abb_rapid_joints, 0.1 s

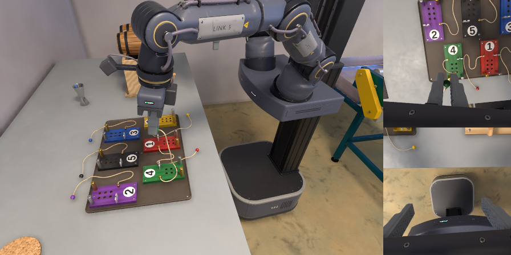R joints -54 28 -14 89 -9 77 44, 376 28 1104, 0 0 -100, 0 -100 0, 110. L joints 15 48 -1 32 -14 87 -33, 632 431 1058, 13 -4 -99, -26 -97 1, 10. Torso joints 521. Camera 631 845 1391, -16 -75 -64, -98 22 -1
T_ROB_R: MoveAbsJ [-54.0,28.0,-14.1,88.9,-8.7,77.2,43.6], vmax, fine, tool0;
T_ROB_R: g_MoveTo 110.0;
T_ROB_L: MoveAbsJ [15.3,48.5,-1.2,31.7,-13.8,87.3,-33.3], vmax, fine, tool0;
T_ROB_L: g_MoveTo 10.4;
Set_torso [521.3];

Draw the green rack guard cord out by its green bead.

T_ROB_L: MoveAbsJ [15.3,48.7,-1.2,31.4,-13.8,87.4,-33.3], vmax, fine, tool0;
T_ROB_L: g_MoveTo 0.0;
